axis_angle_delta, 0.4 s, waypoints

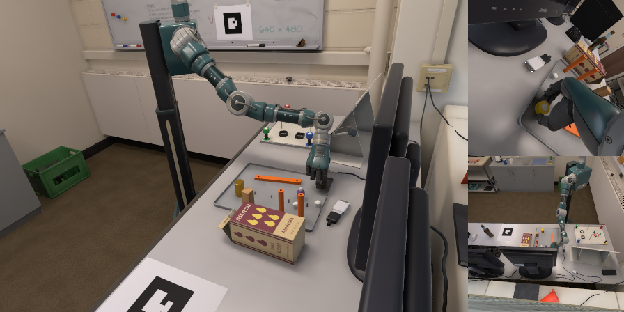R 505 -592 757, -1 0 -100, -42 -91 0, 25, tips 15 25 124, 24 65 126, 6 65 125, -10 40 66, -22 39 60. Base. Camera 174 -1490 1420, 2 87 -49, 99 -8 -10

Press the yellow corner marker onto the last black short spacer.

position: 0.0 0.0 0.0; gripper: 2.4; thumb: 0.0 0.2 -0.1; index: 0.0 0.1 -0.1; middle: 0.0 -0.2 0.0; ring: 0.0 0.0 0.0; little: 0.0 0.0 0.0
base: 0.0 0.0 0.0
